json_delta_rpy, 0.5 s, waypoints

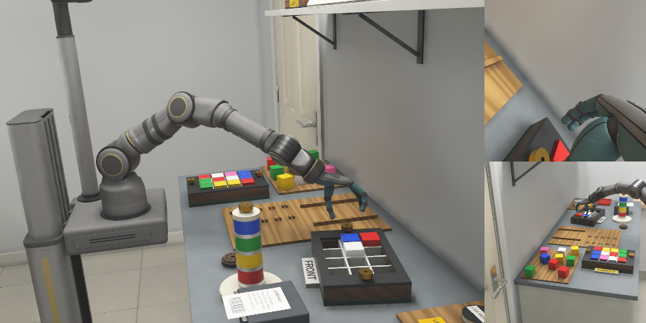R 627 -330 1011, 19 -22 -96, 96 -15 22, 62, tips 13 2 105, 18 76 106, 4 76 105. Base. Camera 221 -1433 1493, 13 95 -28, 99 -16 -7

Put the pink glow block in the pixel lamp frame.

{"arm": {"position": {"x": 47.2, "y": 206.5, "z": 0.9}, "rotation": {"roll": 9.6, "pitch": -2.3, "yaw": 5.8}, "grip": 0.78, "thumb": {"thumb_x": 0.1, "thumb_y": -0.5, "thumb_z": -0.1}, "index": {"index_x": 0.0, "index_y": 0.9, "index_z": -0.1}, "middle": {"middle_x": 0.1, "middle_y": 1.1, "middle_z": -0.1}}, "base": {"forward": 0.0, "left": 0.1, "turn_left": 0.0}}
